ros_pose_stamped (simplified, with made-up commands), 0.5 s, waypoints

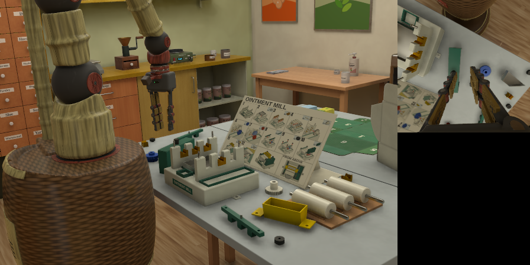R 352 200 869, 0 -1 -100, -56 83 -1, 34. Base. Camera -219 -1152 1254, 44 85 -28, 88 -47 -6
pose: {position: {x: 0.3522, y: 0.2003, z: 0.8692}, orientation: {x: 0.293, y: -0.956, z: 0.007, w: 0.001}}
gripper: {position: 0.0335}
base: {forward: 0.0000, left: 0.0000, turn_left: 0.000}

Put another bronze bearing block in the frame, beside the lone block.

pose: {position: {x: 0.3665, y: 0.3889, z: 0.8245}, orientation: {x: 0.564, y: -0.826, z: 0.002, w: 0.000}}
